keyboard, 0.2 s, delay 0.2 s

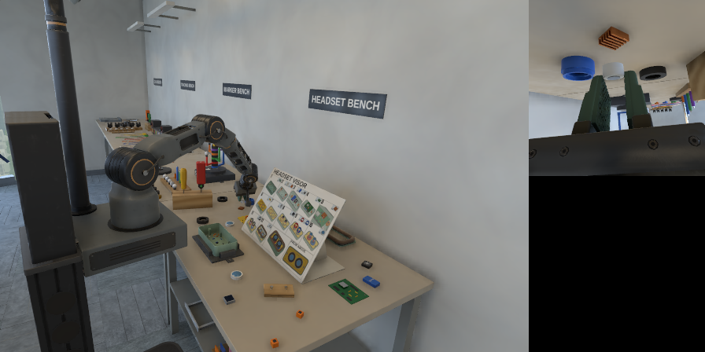R -83 543 1427, -21 81 55, -92 3 -40, 19. Base. Camera 610, 1 29 96, 100 -5 0

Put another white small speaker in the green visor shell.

> a37 r7 s20 q20 l1 x2
